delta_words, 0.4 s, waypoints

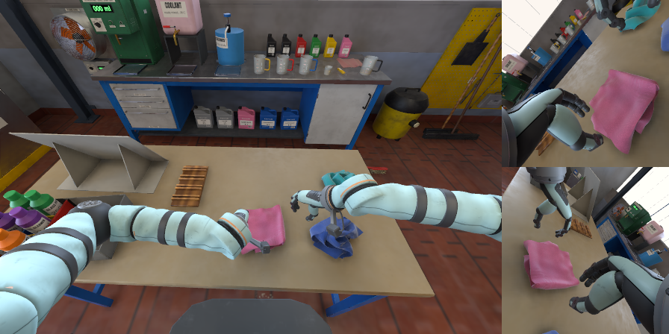R 151 502 291, 0 100 0, -69 0 72, 30, tips 13 18 105, 18 61 105, 3 61 105. L -24 555 263, 0 100 0, -7 0 -100, 43, tips 12 -11 104, 18 -67 105, 3 -67 105. Base. Head 0 45. Camera 1503, 0 72 69, 100 0 0

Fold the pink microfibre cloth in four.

R right 0 close 1t500500500i500500500m500500500 L right 10 down 46 near 20 ccw 11 open 5t500502500i500498500m500498500 B500500500
